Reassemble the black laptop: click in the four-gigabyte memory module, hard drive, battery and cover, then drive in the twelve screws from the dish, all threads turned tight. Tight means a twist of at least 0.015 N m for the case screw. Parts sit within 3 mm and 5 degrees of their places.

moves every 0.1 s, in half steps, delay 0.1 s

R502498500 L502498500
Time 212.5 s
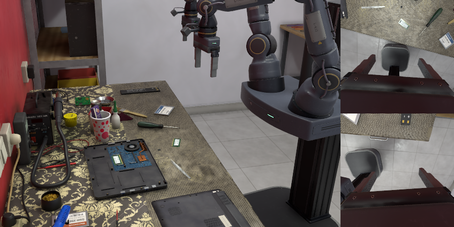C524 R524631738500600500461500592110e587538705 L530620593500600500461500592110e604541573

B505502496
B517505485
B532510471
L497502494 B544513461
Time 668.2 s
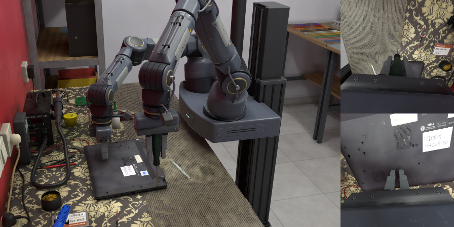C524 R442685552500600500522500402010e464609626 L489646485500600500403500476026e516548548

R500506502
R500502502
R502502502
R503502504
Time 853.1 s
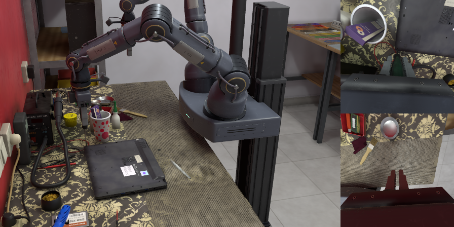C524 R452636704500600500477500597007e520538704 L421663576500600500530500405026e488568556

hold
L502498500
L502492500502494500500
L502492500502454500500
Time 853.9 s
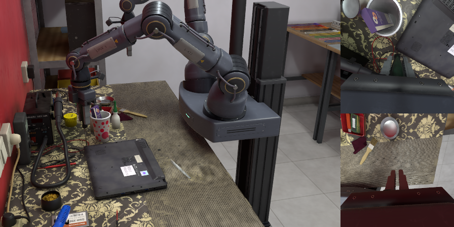C524 R452636704500600500477500597007e520538704 L421662577500600500574500433026e488567560

L500498500500388502500e500490536
L502498500500388500500
L500498500500390500500
L502498498500388500500
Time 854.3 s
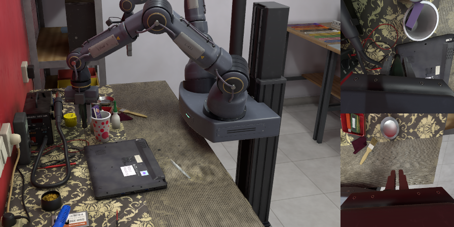C524 R452636704500600500477500597007e520538704 L421662577500600500600500509026e489564567

L502498498500386500500
L502498500500388500500
L502498500500390500500
L502498498500388500500
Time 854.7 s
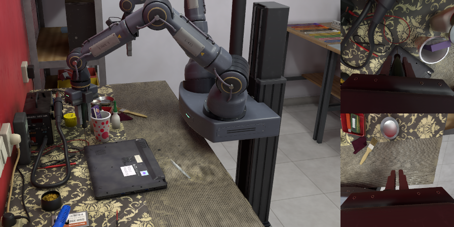C524 R452636704500600500477500597007e520538704 L421662577500600500551500586026e489563575

L502498498500390500500e497502541
L504500499500388500500
L504498499500390500500
L504498497500390500500
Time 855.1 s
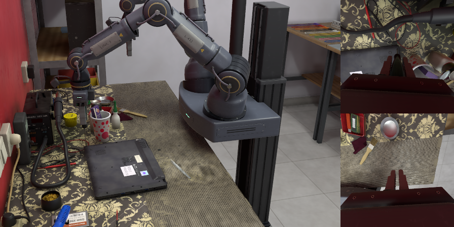C524 R452636704500600500477500597007e520538704 L421662576500600500471500596026e488563584

L502498498500390500500
L502500500498390500500
L502500500498388500500
L502498500500388502500
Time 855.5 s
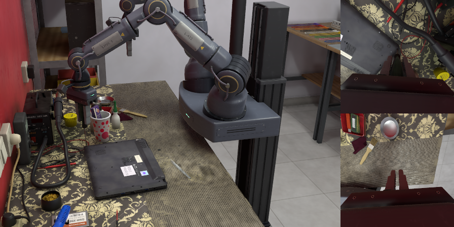C524 R452636704500600500477500597007e520538704 L421662576500600500410501543026e488565591

L504498497500388502500
L504498497500388500500e496518539
L502498500500390500500
L502498500500388500500
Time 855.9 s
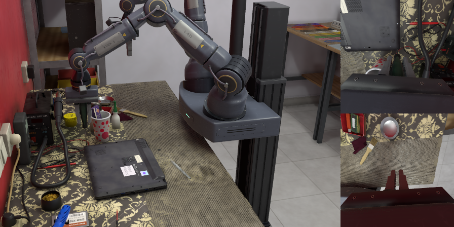C524 R452636704500600500477500597007e520538704 L421662576500600500408500462026e488568599

L504498499500390500500
L502500500500388502500
L502500500498396502500
L502502498500436500500
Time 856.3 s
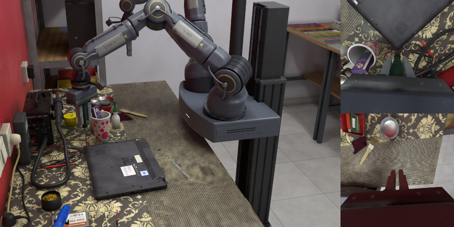C524 R452636704500600500477500597007e520538704 L421662576500600500465500406026e487572605

L502506500500476500500
L502506498
L504504499500508500500
L504504497500548500500
